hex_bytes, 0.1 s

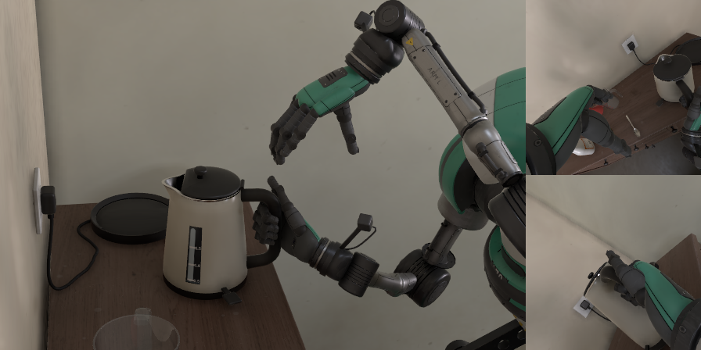R 5 746 1312, -92 -27 -28, -24 -17 95, 0, tips 66 96 79, 21 40 70, 6 37 65, -10 35 61, -24 35 60. L 102 537 1159, 0 100 0, 98 0 20, 96, tips 15 12 123, 21 -106 124, 4 -106 125, -13 -107 122, -28 -104 102. Camera 893, 2 45 89, 100 -4 0

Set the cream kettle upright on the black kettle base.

84780F8157D581B7E4FFF8008008008008008007F980880C8008008008008008007FC7FF801800800800000800800800800800800800800800800800800800800800
